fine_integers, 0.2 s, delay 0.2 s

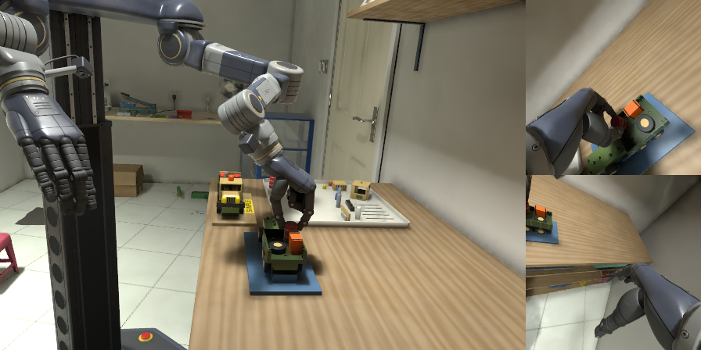R 400 -288 203, 0 0 -100, 100 0 0, 96, tips 15 -12 123, 21 106 124, 4 106 125, -13 107 122, -28 104 102. L 561 69 97, -2 0 -100, -84 -54 1, 9, tips 16 -30 124, 15 -62 125, 7 -45 63, -10 -43 56, -22 -42 51. Base. Camera 928 -538 387, -57 78 -27, 80 60 6
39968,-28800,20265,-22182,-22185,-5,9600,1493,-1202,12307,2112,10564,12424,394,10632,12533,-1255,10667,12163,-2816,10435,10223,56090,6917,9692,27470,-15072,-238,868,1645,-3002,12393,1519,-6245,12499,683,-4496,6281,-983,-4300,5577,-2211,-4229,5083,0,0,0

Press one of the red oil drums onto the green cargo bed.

39925,-28817,20274,-22174,-22177,11,9600,1492,-1200,12307,2113,10562,12425,393,10631,12533,-1256,10666,12164,-2816,10434,10224,55920,6899,8071,27462,-15066,-287,0,1865,-5670,11410,2011,-3657,11397,681,-4500,6275,-992,-4322,5568,-2144,-4148,5151,-3,-3,-1
